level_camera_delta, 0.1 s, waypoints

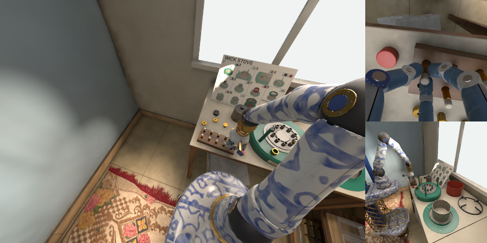R 265 664 315, 1 100 0, -73 1 68, 8, tips 0 -13 147, 10 5 147, -10 6 147. Base. Camera 1520, 0 81 58, 100 0 0

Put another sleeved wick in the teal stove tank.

R500474500500500501492t500510494i486492491m514492491 B499500501
